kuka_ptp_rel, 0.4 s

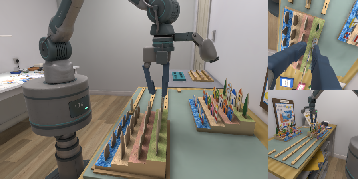R joints 10 40 82 0 58 65, 657 -108 163, 0 0 -100, 96 27 0, 20. Torso joints 170. Base. Camera 822 -616 335, -45 85 -29, 89 46 -3

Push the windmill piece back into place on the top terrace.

PTP_REL {A1 -0.06, A2 2.65, A3 0.61, A4 -0.02, A5 -3.14, A6 0.08}
